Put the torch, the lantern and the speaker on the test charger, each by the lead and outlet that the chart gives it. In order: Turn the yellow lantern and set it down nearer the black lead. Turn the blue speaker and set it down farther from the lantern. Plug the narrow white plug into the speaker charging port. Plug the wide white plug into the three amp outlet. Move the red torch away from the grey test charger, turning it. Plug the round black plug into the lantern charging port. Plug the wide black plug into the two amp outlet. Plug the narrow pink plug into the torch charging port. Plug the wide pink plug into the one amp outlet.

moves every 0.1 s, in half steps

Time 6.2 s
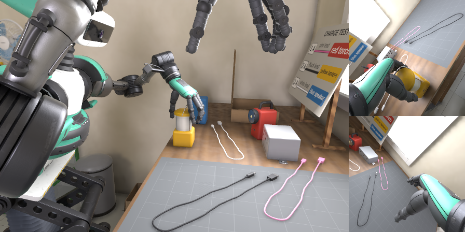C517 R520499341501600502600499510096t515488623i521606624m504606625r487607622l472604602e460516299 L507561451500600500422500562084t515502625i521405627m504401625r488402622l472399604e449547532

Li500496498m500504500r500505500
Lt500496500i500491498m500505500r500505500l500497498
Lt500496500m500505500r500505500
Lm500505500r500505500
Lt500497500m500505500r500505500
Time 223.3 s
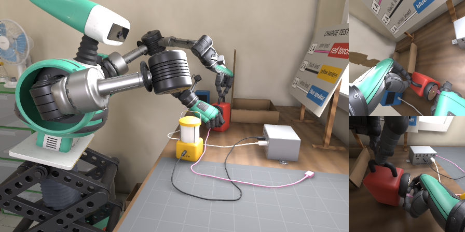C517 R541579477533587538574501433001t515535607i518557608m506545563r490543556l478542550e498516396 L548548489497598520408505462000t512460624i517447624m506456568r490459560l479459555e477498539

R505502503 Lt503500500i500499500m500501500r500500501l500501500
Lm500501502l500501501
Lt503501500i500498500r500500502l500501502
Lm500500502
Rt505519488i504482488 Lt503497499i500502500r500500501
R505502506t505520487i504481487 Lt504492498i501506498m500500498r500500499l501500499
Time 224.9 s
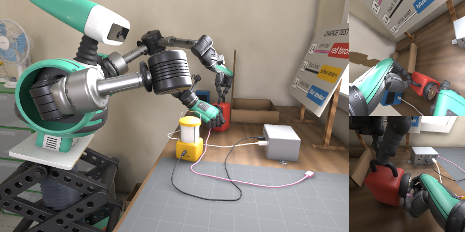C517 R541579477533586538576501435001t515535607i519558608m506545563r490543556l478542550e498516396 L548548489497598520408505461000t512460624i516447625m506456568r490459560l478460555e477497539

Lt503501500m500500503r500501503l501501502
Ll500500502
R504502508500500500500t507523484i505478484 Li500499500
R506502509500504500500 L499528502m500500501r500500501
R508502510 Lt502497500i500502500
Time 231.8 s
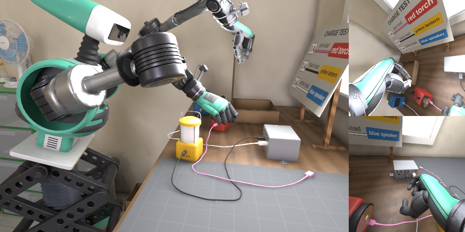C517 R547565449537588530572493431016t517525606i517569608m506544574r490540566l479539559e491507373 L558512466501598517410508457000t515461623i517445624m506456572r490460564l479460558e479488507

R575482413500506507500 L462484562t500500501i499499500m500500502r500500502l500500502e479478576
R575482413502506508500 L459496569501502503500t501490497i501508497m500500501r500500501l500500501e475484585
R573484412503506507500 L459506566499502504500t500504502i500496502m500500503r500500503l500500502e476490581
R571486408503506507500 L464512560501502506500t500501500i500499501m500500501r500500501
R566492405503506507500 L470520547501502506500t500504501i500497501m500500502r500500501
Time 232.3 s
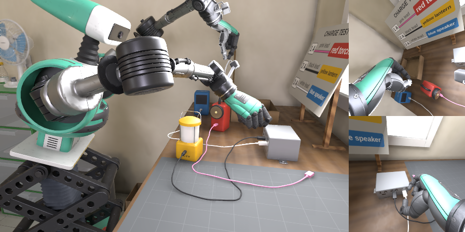C517 R564562429533590529569498427016t517525606i517569608m506544574r490540566l479539559e486509361 L549510480500599517409507459000t515460624i517445625m506457573r490460565l478461559e473485527

R563498402501506506500 L476524535501502506500
R558506399502506504500 L483530517501500506500
R553514398501506503500e487512476 L491534503502500504500
R549524398499506502500 L498538489504498505500
R543534403500506500500 L504538481
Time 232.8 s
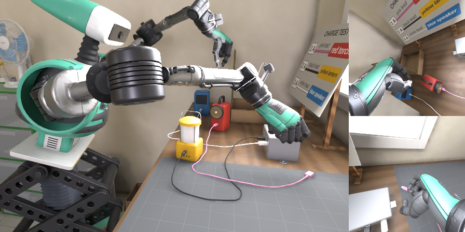C517 R580564402530591528565502424016t517525606i517569608m506544574r490540566l479539559e483513355 L544518485496598519409504460000t515462624i517444625m506457574r490460566l478461559e473487533

R533546421500506500500 L505532479
R523550443 L505524482502500501500
R512542469498502499500 L502512489
R505530486 L501504496
R498518499
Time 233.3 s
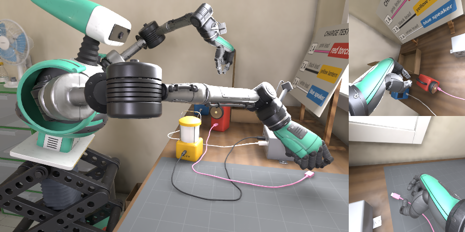C517 R585575389530591527563503422016t517525606i517569608m506544574r490540566l479539559e482519352 L545524481495598520409503459000t515462624i517443625m506457574r490460566l478461559e475489530

L500500500
hold
hold
hold
R507506505
R513516509
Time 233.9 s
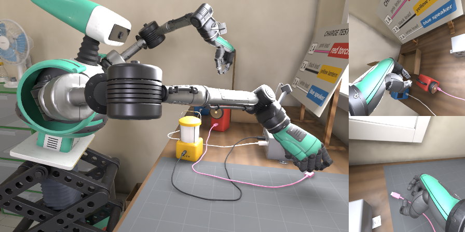C517 R586576389530591527563502422016t517525606i517569608m506544574r490540566l479539559e483519353 L546524481495598520409504459000t515462624i517443625m506457574r490460566l478461559e475489530

R523526513500502500500
R524532514
R521536515
R513538509
R508532503
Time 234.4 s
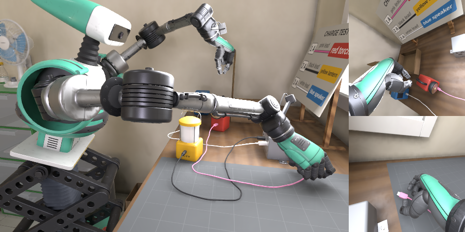C517 R591584393530591527562502422016t517525606i517569608m506544574r490540566l479539559e487523358 L546524481495598520409504459000t515462624i517443625m506457574r490460566l478461559e475489530

R502522501
R500514500
R500510500
R500508500
hold
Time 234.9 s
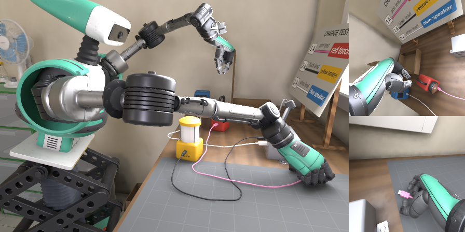C517 R591588393531591527562502422016t517525606i518568607m506544574r490540566l479539559e488524359 L545524481495598520409504459000t515462624i517443625m506457574r490460566l478461559e475489530

hold
R499506502i499501501
R499504502t500503500i500498501
Rt500505501i500496501
hold
Rt500503500i500495500
Ri501495500
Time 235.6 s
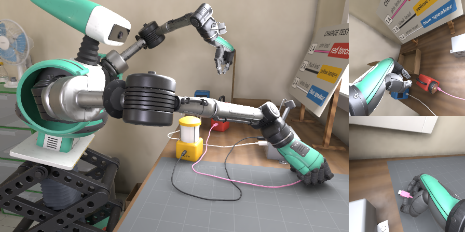C517 R591587393531591527562502422009t518530607i518564607m506544574r490540566l479539559e488524359 L545524481495598520409504459000t515462624i517443625m506457574r490460566l478461559e475489530

Rt500502499i501495500
Rt500502500i501496501
R498504499t500503500i500496500
Rt500499500i499500500
Rt500502499i500498499m500500498r500500498l500500499
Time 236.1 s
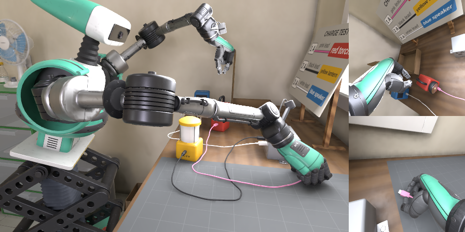C517 R591588393531591527562502422006t518531606i518560607m506544574r490540566l479539559e488524359 L546524481495598520409504459000t515462624i517443625m506457574r490460566l478461559e475489530

Rt500502498m500500497r500500497l500500497
R500508500t500504499i500497499m500500497r500500497l501500497
R500510500i500496499m500500497r500500497
Rm500500497r500500497l501501498
Rm500500497l500500498
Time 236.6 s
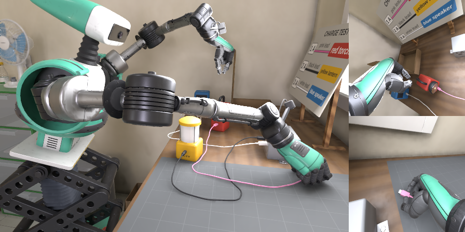C517 R591588393531591527562502422004t518532606i518560607m507544569r490540561l479539555e488525359 L545524481495598520409504459000t515462624i517443625m506457574r490460566l478461559e475489530

Rm500500497r500500497l500500498
hold
Rm500500497r500501498l500501498
Rt500505498i501493498
Rt500509496i502490496r500501499l500501499
R498506499t500510495i502490495m500501499r500501499l500501499
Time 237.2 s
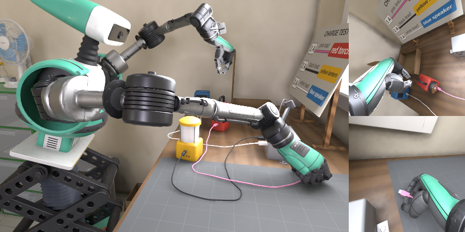C517 R591588393531591527562502422004t518532606i518559607m507544564r490541558l478540553e488525359 L545524481495598520409504459000t515462624i517443625m506457574r490460566l478461559e475489530

R497498501i502489495m500501499
R500490500r500501499l500501499
R500484500m500500499l500501499
R500478500t500507497i501492496r499501499
R497476501t500504498i501494497m500500499r499501499e497484501
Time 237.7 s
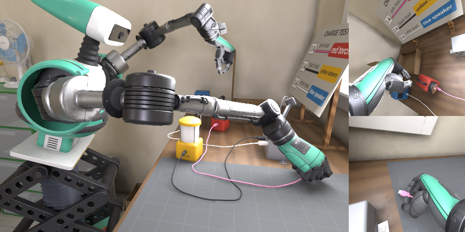C517 R591585393531591527562502422004t518533606i518559608m507545563r490542557l478542551e488523359 L546524481495598520409504459000t515462624i517443625m506457574r490460566l478461559e475489530

R498474499
R500472500r500501499
R500480500
R500488500
hold
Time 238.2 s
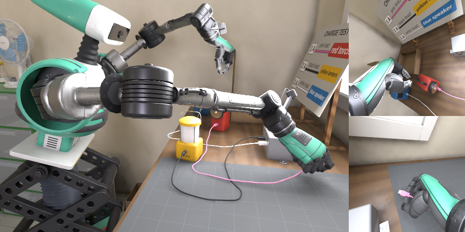C517 R591580393531591527562502422004t518533606i518559608m507545563r490543556l478542551e487521359 L546524481495598520409504459000t515462624i517443625m506457574r490460566l478461559e475489530

hold
R479480505499508502500t500505497i501493496m500500501
R455462508498518503500t501509495i502490494r500500501
R430456513497528505500t501512493i502487492
R415466514498534506500t501515492i503484491
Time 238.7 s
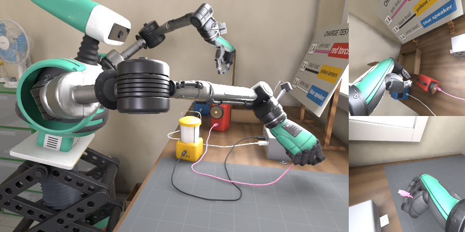C517 R584574394532592523553502415004t518533606i518559608m507545563r490543557l478542551e485517357 L546524481495598520409503459000t515462624i517443625m506457574r490460566l478461559e475489530

R405476517497536508500t502518490i504482489r500500499
R404478519497538508500t502520488i504480487m500500499
R401478519497538508500t503522486i505478484e493474500
R403476518499538509500t503524484i505477482
R418480514498530506500
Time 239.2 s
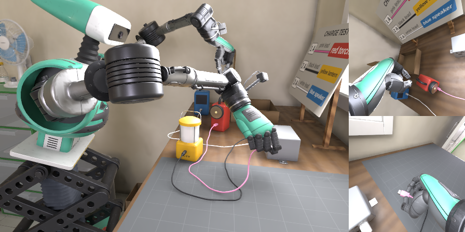C517 R560568397533594511524503403004t518533607i518559608m507545563r490543556l478542551e482511355 L546524481495598520409503459000t515462624i517443625m506457574r490460566l478461559e476489530

R439480511498522506500
R467490506499514504500
R488496504
Rt503523485i505478483
Rt502519488i504481487m500501499r500501499l500500499
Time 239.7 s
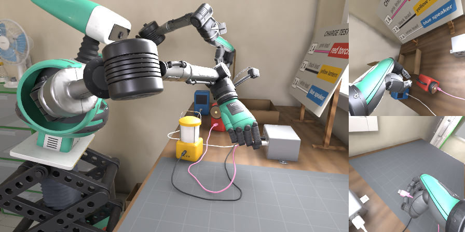C517 R552566399532595507513502401004t518533607i518559608m507545563r490543556l478542551e482510355 L546524481495598520409503459000t515462624i517443625m506457574r490460566l478461559e475489530

Rt501514491i503485490m500501498r500501498l500501498
Rt500511494i502488493m500500499r500501499l500501499
Rl501500500 B498501508
Rm500500501r500500501 B493502523
B486503542
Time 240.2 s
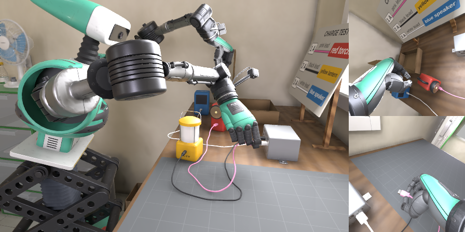C517 R553567402531595508516503401005t518533607i518559608m507545561r490544555l478542550e483510358 L544524485494598520410503457000t515462624i517443625m506457574r490460566l478461559e472489532

R495494504498500499500 B481504556
B479505564
B480505563
B483504555
B488503539
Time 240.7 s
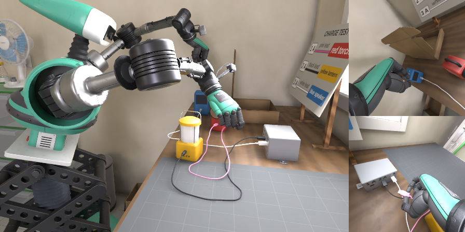C517 R549566436530595513535502406005t518533607i518559608m507546562r490544555l478542550e491510378 L524524516491598518420504440000t515462624i517443625m506457574r490460566l478461559e445489547

B494502520
hold
hold
hold
hold
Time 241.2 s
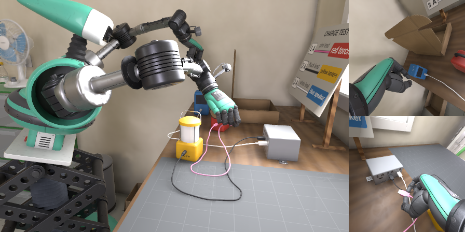C517 R548566442529595514539502408005t518533607i518559608m507546562r490544555l478542550e492510382 L521524520490598518423503437000t515462624i517443625m506457574r490460566l478461559e440489549

hold
hold
hold
R505502503501510498500
R508504510501522496500
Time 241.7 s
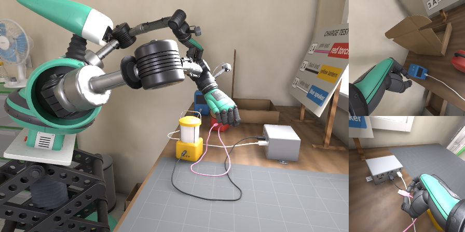C517 R548566442530594514537502407005t518533607i518559608m507546562r490544555l478542550e492510382 L520524520490598518423504437000t515462624i517443625m506457574r490460566l478461559e440489549

R509504516499532494500
R506500519497536493500e517490560
R506496519497538493500e513480565
R504492519497540491500t500512493i503486491m500499501l500500501e508478566
R504494519497540491500t501515491i504484489e504480568 Le498498499
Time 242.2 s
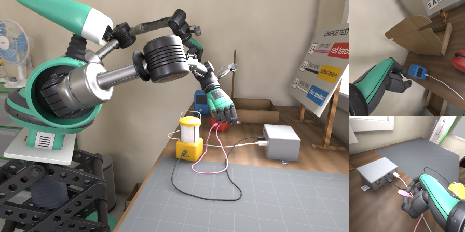C517 R550566446538593502507499400005t518533607i518559608m507545562r490544556l478542550e495507397 L521524520490598518423504437000t515462624i517443625m506457574r490460566l478461559e440488549

R502498518496538492500t501518490i504482488e503484573
R506502516496534495500t502520488i505480486e500490563
R505502513496528495500t502519488e499496550
R506510509498518496500t501515491i503484489m500501499
R507514505499510497500t501517490i504482488
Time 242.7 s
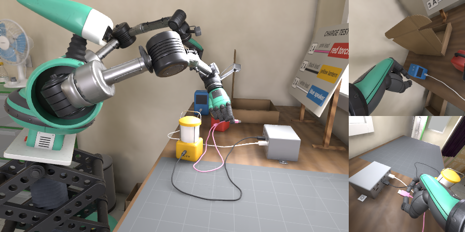C517 R552567449541590488480496402004t518533607i519559608m507545563r490544556l478542551e495506411 L521524520490598518423503437000t515462624i517443625m506457574r490460566l478461559e440488549

R504512501500504500500t501513493i503486491l500500499
Rt501511494i501488492
hold
Rl501500501
hold
hold
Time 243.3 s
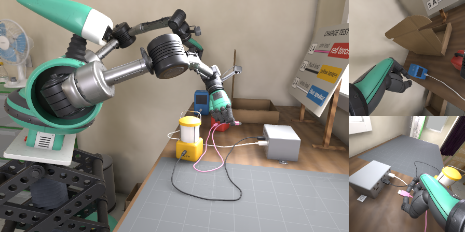C517 R552568449541590487478496403005t517533607i518559608m507546562r490544556l478542551e496507412 L520524520490598518423504437000t515462624i517443625m506457574r490460566l478461559e440488549

R506506499500502500500
R510516500497506501500
R517526500496508502500
R520530499496508502500
R518528498497508501500
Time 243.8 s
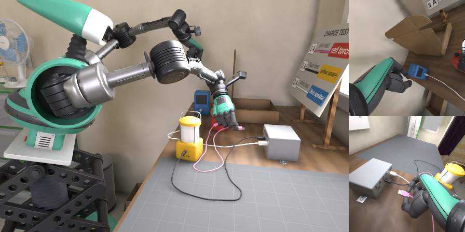C517 R555573449539591484473494404005t517533607i518559608m507546562r490544556l478542551e497511416 L521524520490598518423504437000t515462624i517443625m506457574r490460566l478461559e440488549

R514522497497506501500
R510516500499506502500
R507510500
hold
hold
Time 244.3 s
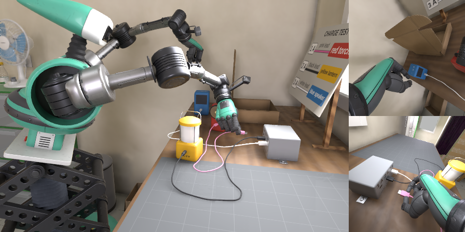C517 R558577449537591481469493405005t517533607i518559608m507546562r490544556l478542551e497515420 L521524520490598518423504437000t515462624i517443625m506457574r490460566l478461559e440488549

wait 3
R500498500
hold
hold
R509498497
R522498493
R536500491499500497500
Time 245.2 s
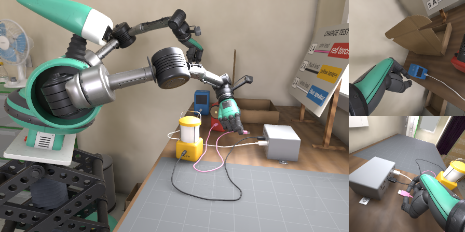C517 R561577448537591481469493405005t517533607i518559608m507546562r490544556l478542551e497515421 L520524520490598518423504437000t515462624i517443625m506457574r490460566l478461559e440488549

R541500490
R540500491
R532498493t501511495i503487492m500499501
R521498495t501512494i503486491
R513498495499498497500t501511494
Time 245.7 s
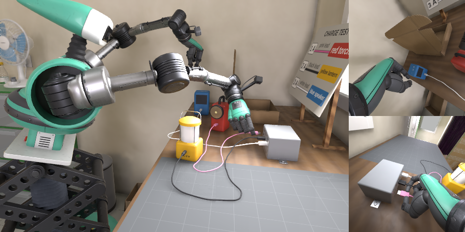C517 R569577446538590481469493405004t517533606i520559608m507545563r490544556l478542551e497519425 L521524520490598518423504437000t515462624i517443625m506457574r490460566l478461559e440488549

R507498497t501511495i500488492
hold
hold
hold
hold
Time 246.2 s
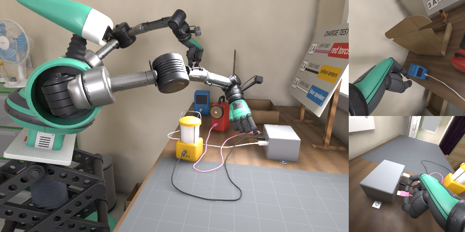C517 R570577446539590481470493405003t517533607i524558608m507545563r490544556l478542551e497519425 L521524520490598518423503437000t515462624i517443625m506457574r490460566l478461559e440488549

hold
hold
Rt503511494
hold
hold
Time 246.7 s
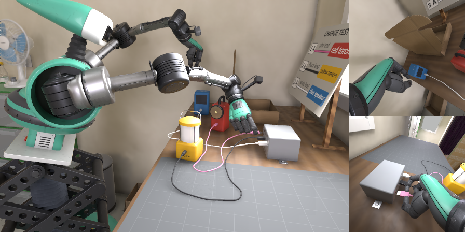C517 R570577446539590481470493405003t517533607i524558608m507545563r490544556l478542551e497519425 L521524520490598518423503437000t515462624i517443625m506457574r490460566l478461559e440488549

R500500500503506502500
R502500501505512503500
R502500501509518504500t503511495i497488492
R502500501511522505500
R502498501512524504500
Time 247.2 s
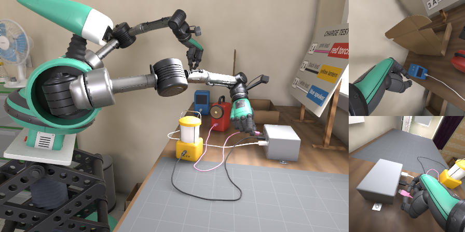C517 R570577446534593482458498409004t519533607i518559608m507545563r490544556l478542551e496523430 L521524520490598518423504437000t515462624i517443625m506457574r490460566l478461559e440488549

R500500500511522502500t503513493
R500500500506514502500t502512494
Ri503489493
Ri502489493
Rt501511494i501488493
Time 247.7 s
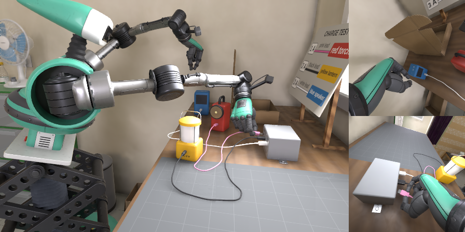C517 R570577446531594483450501413004t519532607i518559608m507545563r490544556l478542551e494528437 L521524520490598518423503437000t515462624i517443625m506457574r490460566l478461559e440488549

hold
hold
hold
R500498500500494500500
R498498499497486501500
R498498496493478500500
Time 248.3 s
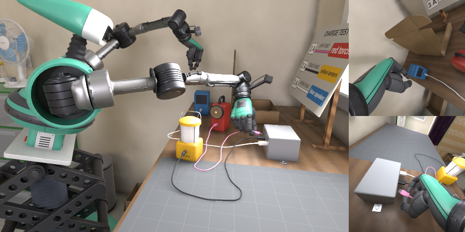C517 R570577446532593484454500411004t520532607i518559608m507545563r490544556l478542551e495526433 L521524520490598518423503437000t515462624i517443625m506457574r490460566l478461559e440488549

R497500498492474502500
R497500498492474502500t501514493i503486492
R496500499492474502500t501517491i504484490
R498500499493476500500t501516491
R498500499494480501500t500513493i502488492m500501499
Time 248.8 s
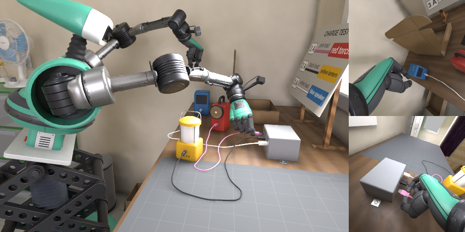C517 R569577446535592484475493403004t520532607i518559608m507545563r490544556l478542551e497519424 L521524520490598518423503437000t515462624i517443625m506457574r490460566l478461559e440488549

R499498497496488499500t500512494i502489493
R498498499497492501500
hold
R500500500
hold
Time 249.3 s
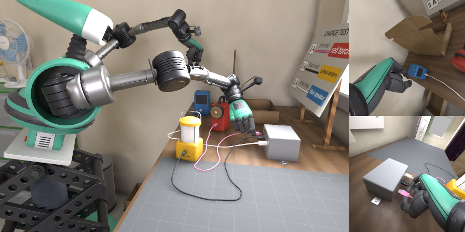C517 R569577445536592485481491402005t519532607i518559608m507546562r490544556l478542551e497518422 L520524520490598518423503437000t515462624i517443625m506457574r490460566l478461559e440488549

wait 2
R500500500498500499500
R502500501498500496500
R503500499
R506500499
hold
